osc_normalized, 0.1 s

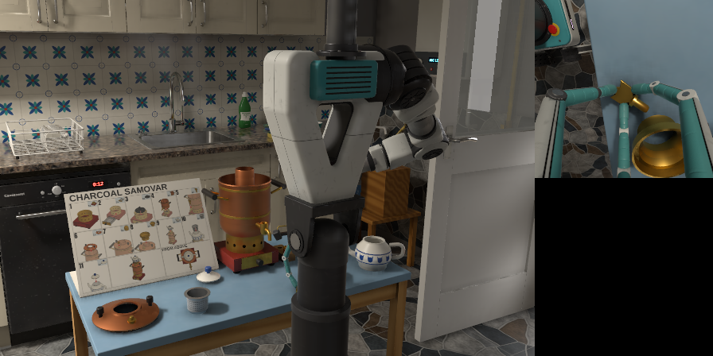R 349 -215 20, 0 -1 -100, 79 -62 1, 25, tips 0 -19 199, 17 10 199, -15 9 199. Base. Camera -770 621 698, 82 -52 -25, -54 -84 1

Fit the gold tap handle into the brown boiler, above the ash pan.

[0.000, -0.001, 0.027, 0.000, 0.000, 0.000, 0.89, 0.000, 0.000, 0.000, 0.000, 0.000, 0.000, 0.000, 0.000, 0.000, 0.000, 0.000, 0.000]
